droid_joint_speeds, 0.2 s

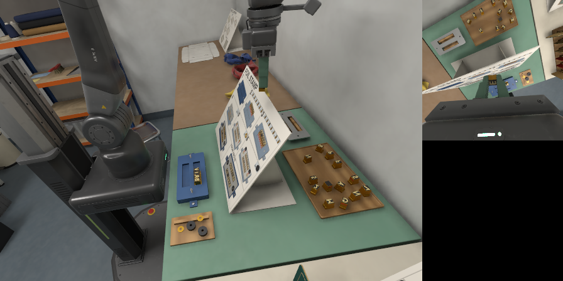R joints 5 21 76 0 83 14, 515 -102 325, 0 0 -100, -32 -95 0, 17. Torso joints 444. Base. Camera 370 -568 541, -1 78 -62, 98 -10 -14

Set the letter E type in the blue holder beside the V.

[-0.07, -0.41, 1.01, 0.00, -0.63, -1.57, 1.00, 0.000, 0.000, 0.000, 0.00]
